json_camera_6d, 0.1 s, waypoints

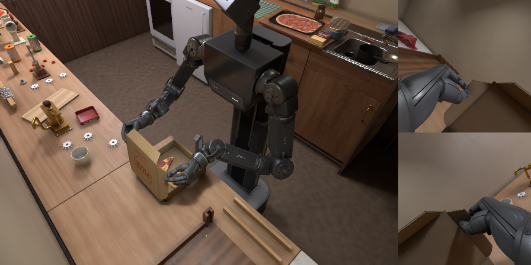R -272 30 1045, -3 84 -54, -100 -6 -3, 0, tips 13 40 102, 14 49 104, 5 38 53, -9 36 47, -18 35 43. L -110 154 932, -98 22 4, -12 -68 72, 0, tips 12 -38 102, 14 -46 105, 5 -37 54, -8 -34 49, -18 -34 44. Base. Camera 970, -1 -69 -73
{"right": {"position": [-0.272, 0.030, 1.045], "rotation": [0.060, -0.542, -0.838, -0.998, -0.057, -0.034], "gripper": 0.000, "thumb": [0.013, 0.040, 0.102], "index": [0.014, 0.049, 0.104], "middle": [0.005, 0.038, 0.053], "ring": [-0.009, 0.036, 0.047], "little": [-0.018, 0.035, 0.043]}, "left": {"position": [-0.110, 0.154, 0.932], "rotation": [-0.186, -0.698, -0.692, -0.120, -0.682, 0.721], "gripper": 0.000, "thumb": [0.012, -0.038, 0.102], "index": [0.014, -0.046, 0.105], "middle": [0.005, -0.037, 0.054], "ring": [-0.008, -0.034, 0.049], "little": [-0.018, -0.034, 0.044]}, "base": [0.000, 0.000, 0.000]}

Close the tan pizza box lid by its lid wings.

{"right": {"position": [-0.268, 0.035, 1.043], "rotation": [0.054, -0.541, -0.839, -0.998, -0.055, -0.029], "gripper": 0.000, "thumb": [0.018, 0.064, 0.087], "index": [0.021, 0.018, 0.083], "middle": [0.005, 0.038, 0.053], "ring": [-0.008, 0.035, 0.047], "little": [-0.018, 0.035, 0.042]}, "left": {"position": [-0.115, 0.136, 0.950], "rotation": [-0.269, -0.631, -0.727, -0.303, -0.661, 0.686], "gripper": 0.000, "thumb": [0.018, -0.065, 0.085], "index": [0.022, -0.014, 0.083], "middle": [0.005, -0.038, 0.052], "ring": [-0.008, -0.035, 0.047], "little": [-0.018, -0.035, 0.043]}, "base": [0.000, 0.000, 0.000]}
